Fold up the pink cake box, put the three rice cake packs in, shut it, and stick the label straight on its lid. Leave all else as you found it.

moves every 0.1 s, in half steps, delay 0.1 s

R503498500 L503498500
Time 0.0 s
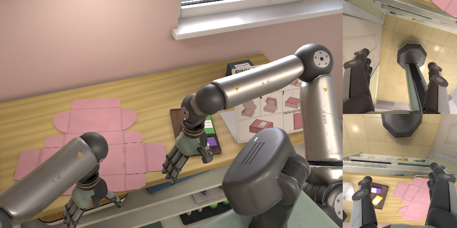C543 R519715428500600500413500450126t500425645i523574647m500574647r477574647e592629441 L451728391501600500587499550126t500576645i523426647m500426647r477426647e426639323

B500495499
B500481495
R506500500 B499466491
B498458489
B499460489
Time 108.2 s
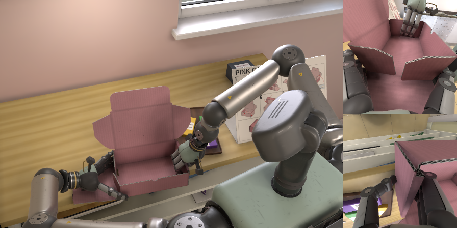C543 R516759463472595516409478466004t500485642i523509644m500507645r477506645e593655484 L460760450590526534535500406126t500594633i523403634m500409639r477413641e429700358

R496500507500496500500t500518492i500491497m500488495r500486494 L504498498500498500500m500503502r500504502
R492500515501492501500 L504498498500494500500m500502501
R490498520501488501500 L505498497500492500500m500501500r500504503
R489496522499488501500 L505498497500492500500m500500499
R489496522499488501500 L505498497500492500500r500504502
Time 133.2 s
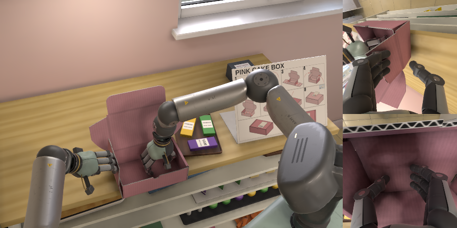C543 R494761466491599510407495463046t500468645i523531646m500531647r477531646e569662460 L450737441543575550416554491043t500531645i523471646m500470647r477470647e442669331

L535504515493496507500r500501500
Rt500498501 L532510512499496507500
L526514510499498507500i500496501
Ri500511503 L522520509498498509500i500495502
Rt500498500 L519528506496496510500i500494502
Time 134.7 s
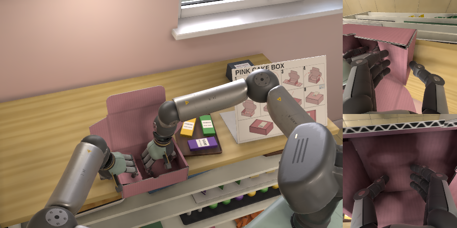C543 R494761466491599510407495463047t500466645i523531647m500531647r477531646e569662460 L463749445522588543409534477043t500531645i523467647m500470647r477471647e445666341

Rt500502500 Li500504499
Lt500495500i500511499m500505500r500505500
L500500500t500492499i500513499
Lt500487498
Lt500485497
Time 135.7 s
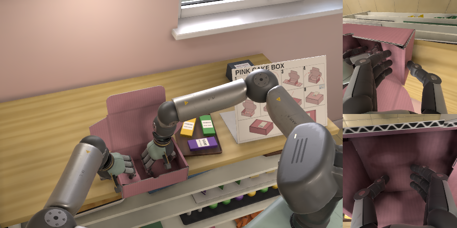C543 R494761466491599511407496463047t500467645i523531646m500531647r477531646e569662460 L462749444522588543409534477031t500524645i523472648m500475646r477475647e445666341

hold
Rt500500501
Rt500499501 L509500502500500503500
L507504504496498507500
Rt500498500 L507512507492498512500
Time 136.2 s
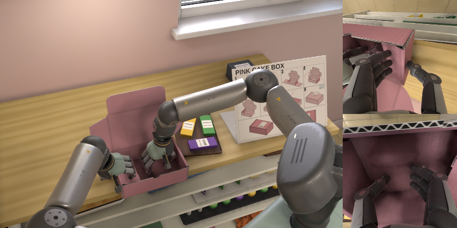C543 R494761466491599511407496463045t500468645i523531646m500531647r477531646e569662460 L462749444520588542409532476030t500523645i523473648m500475646r477475647e445666341

Ri500513503 L508522509487496518500
L509530511486494519500
L512534511484492518500t500509502e531490559
L513540512484494518500t500517504
L513546512484494521500t500524506
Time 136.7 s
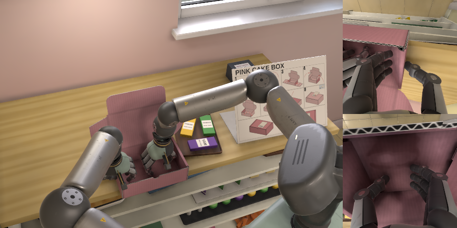C543 R494761466491599511407496463047t500467645i523531646m500531647r477531646e569663460 L461753445503595532406514468028t500521643i523478646m500475646r477476647e451662351

Ri500513503 L508540509486492519500t500522504
Ri500513503 L503526505488494519500t500506501
R504520496 L500518500490496515500t500493499
Rt500499501i500512503 L500512500495496509500t500487498
Lt500488498
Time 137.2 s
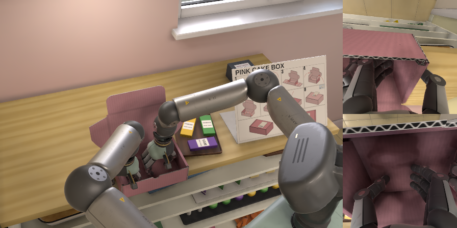C543 R494761466491599511407495463046t500468644i523532646m500531647r477531646e569662460 L463760447487597521407496463043t500536647i523481646m500475646r477476647e459662365

L499504499499500501500
Rt500498501i500511503 Lt500494499
Lt500492498
Lt500490497
Lt500499499i500498501m500503500r500504500
L499502499m500505500r500505500
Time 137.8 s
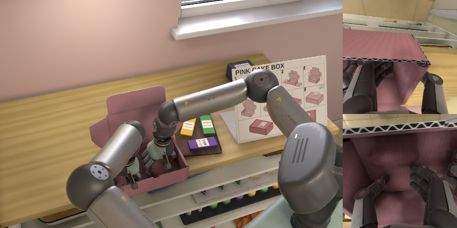C543 R494761466491599511407496463046t500467645i523532646m500531647r477531646e569662460 L462761447486597520408495462034t500527645i523480646m500475646r477476647e460662366

Ri500512504 L497502497r500505500
L493502496m500505500r500505500
Rt500498500 L491502495m500505500r500505500
L491502495m500501500r500505500
L491502495501500499500t500496499i500502500m500503499r500503499
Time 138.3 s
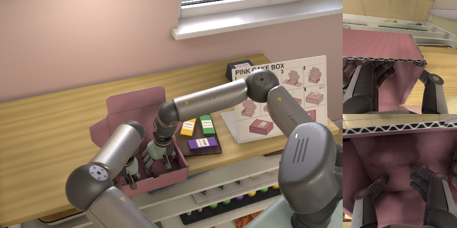C543 R494761466491599511407495463047t500467645i523532647m500531647r477531646e569662460 L462761447487597520407495463030t500528645i523478646m500480647r477482647e459662365

L491502495502502494500t500485496i500508498m500508497r500508497
Rt500501500i500510502 L493500496505504488500t500475491i500513496m500514495r500513495
Ri500509502 L490498496507504483500t500474489i500514495m500515494r500515494
Ri500508502 L491496495509504478500t500475489i500515495m500516494r500516494
L494494498510506477500i500514496m500516495r500516494
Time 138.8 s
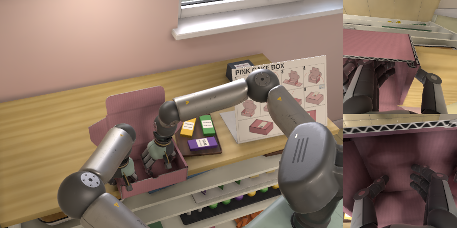C543 R494761466491599510407495463048t500466645i523534647m500531647r477531646e570662460 L460761446495597524407504464018t500520643i523482646m500484646r477485646e455664360

Rt500502499i500508502 L499492499510506480500t500481492i500511497r500514495
Ri500508502 L501490501508506485500m500509497r500512495
Ri500508502 L501490501505504491500t500483492m500509497
Rt500502500 Lt500482492i500507497m500510496r500513495
Rt500501500i500507503 L503490503501500499500i500508497
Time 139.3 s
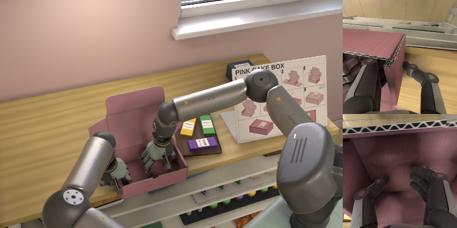C543 R494761466491599510407495463046t500467644i523533646m500531647r477531646e569662460 L458761445511595529407521469004t500513641i523491644m500492645r477492645e450668353

Lm500511496
hold
R504514498503500497500t500503500i500499501m500496500r500497500 L504492501501500501500t500485494i500506498m500509497r500511495
R503504500501500499500t500506500i500494500m500493500r500493500 L504494501502500504500t500488495i500504499m500506497r500509496
R503494500500500500500t500509500i500490500m500490500r500490500e495492493 L503494500501500508500t500491497i500502500m500505498r500507497e508486509
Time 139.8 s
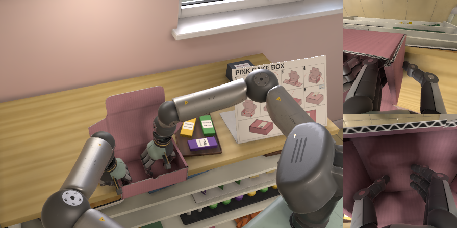C543 R494761466491599510407495463044t500468645i523532647m500530647r477530646e570662460 L459761445511595530407521470004t500514642i523491645m500492645r477493646e450668353

R504482498t500511500i500488500m500493500r500489500e497484492 L503496497499502513500t500492497m500504498
R499468499501500501500t500504500i500489500m500495500r500495500e500486494 L502498494500502516500t500494498i500501499r500506497
R490458496498500506500t500504500i500496500m500495500r500496500 L502502494499500513500t500495498m500504498
R471450496491500516500t500501500m500499500r500499500 L501500496499500507500t500495499i500502499r500505498
R450440496483502525500t500504499i500499499m500498499r500497499 Li500503499m500504499
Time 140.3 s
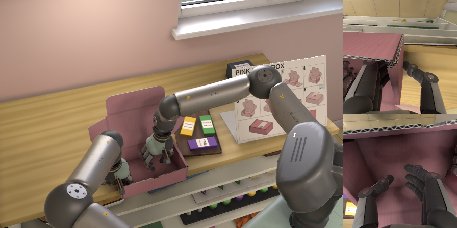C543 R492754465487599508408491463025t500477645i523520647m500520647r477519646e571659460 L459761445502596529405511471005t500514643i523489645m500491646r477493646e452664354

R436436494478502534500t500500501i500499500m500498500r500499500 Lt500495499
R429440490477500535500t500499500i500500501m500499500r500501500
R431450487481500531500t500503500i500498500m500498500r500499500
R440468484487500521500t500501500i500499500m500499500r500500501 L501500499
R451486483492500512500t500502500r500499500e471510488
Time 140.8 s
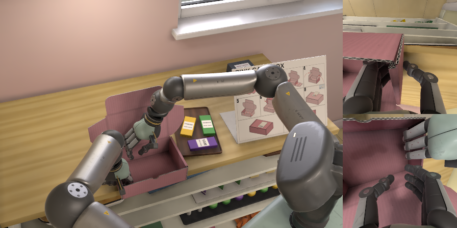C543 R473739463460591490414460468021t500479645i523519647m500518647r477518646e577661464 L459761445501596529405510471005t500514643i523490645m500491646r477493646e452664354

R458502481t500505498i500497499m500497499r500497499
R465510482t500501500i500499500m500499500r500499500
R471516485m500501500r500501500
R478514489
R487508494i500501500r500501500
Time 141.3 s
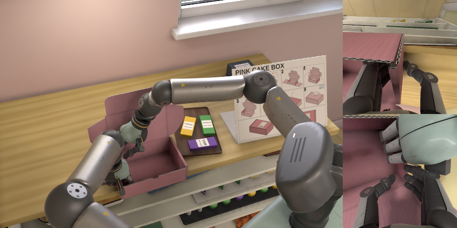C543 R462741459458590488415456469018t500481644i523517646m500517646r477517646e568663460 L458761445501596529405510471005t500514643i523490645m500491646r477493646e452664355

R496504496
hold
hold
hold
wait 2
L503500497
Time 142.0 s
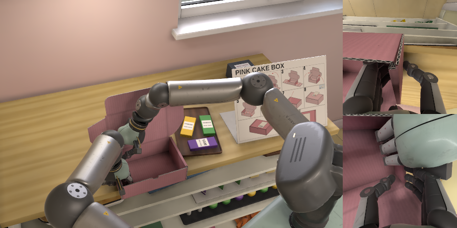C543 R461742459458590488415456469020t500481644i523518646m500518646r477518646e566664459 L458761445501596529405510471005t500514643i523490645m500491646r477493646e452664355

hold
hold
hold
R500504497
R497510497501498501500
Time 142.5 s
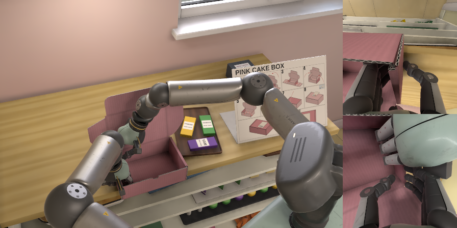C543 R461742459458590488415456469020t500481644i523518646m500518646r477518646e566664459 L459761445501596529405510471005t500514643i523490645m500491646r477493646e452664354

R500512497
R501512499
R504514498
R507516501
R511522502
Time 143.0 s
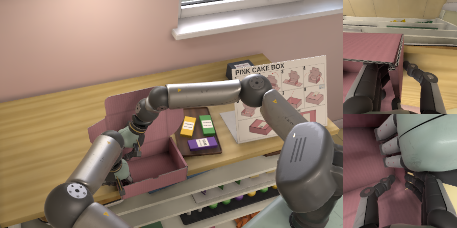C543 R460745458457589488416455468020t500481644i523519646m500518646r477518646e566666459 L459761445501596529405510471005t500514643i523490645m500491646r477493646e452664354

R513528503i500498500m500499500
R511530502i500496500
R510530501m500496500r500498500
Ri500493501m500494500r500497500
Ri500491500m500493499 Li500502500m500505498
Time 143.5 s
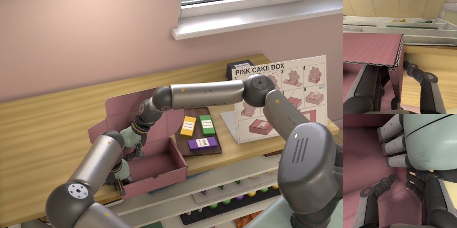C543 R461746459455588487417453469024t500481645i523523647m500522647r477521647e568668461 L459761444501596529405510471005t500514643i523490645m500491646r477493646e452664355

Ri500490500m500492499r500495500
Ri500489499m500491498r500495499
Ri500488499m500491498r500494499 Lt500496499m500504499r500504499
R510536501i500488498m500491497 Lt500499500i500501500m500501500r500501500
R513544501i500488498m500491497r500495498 Lt500501500i500499500m500499500r500499500
R516548500i500487498m500490497r500495498
